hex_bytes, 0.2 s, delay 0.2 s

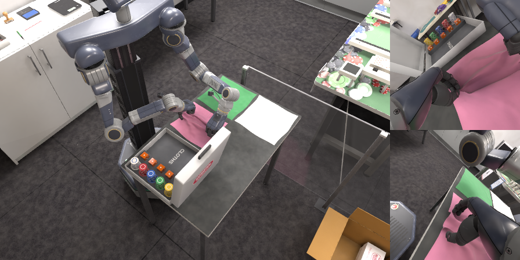R -76 1269 1062, 0 100 1, 65 -1 76, 51, tips 15 15 124, 23 82 125, 6 82 125, -9 40 60, -21 40 54. L 67 1269 935, 0 100 -1, 65 0 76, 0, tips 16 -46 121, 23 -59 125, 5 -56 124, -10 -43 56, -22 -42 51. Base. Camera 1284, -2 80 60, 100 2 0

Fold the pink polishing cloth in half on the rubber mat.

8008008008008008003FA8027CE7FF8008008008008008007F48028128008008007FF804801800800800FFF800800800800800800800800800800800800800800800800800800
